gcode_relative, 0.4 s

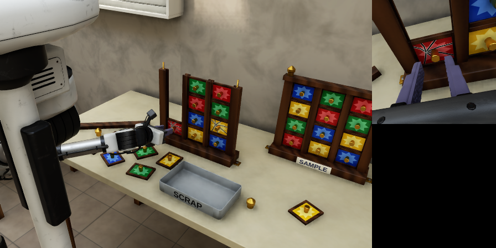R 756 73 82, 96 0 -29, 0 -100 0, 31. Base. Camera -96 -553 697, 74 46 -49, 54 -84 2

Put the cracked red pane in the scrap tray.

G91 G1 X34.1 Y-0.4 Z-14.2
